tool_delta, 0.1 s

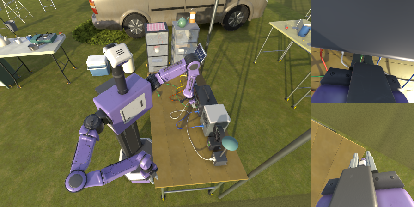R -53 1039 268, 26 93 -27, -74 1 -67, 24. L 314 1098 919, 36 93 2, 7 0 -100, 15. Base. Camera 1154, -3 75 66, 100 4 0

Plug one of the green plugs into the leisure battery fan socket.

R501498500500500500500 L517499507500504499485 B500500500
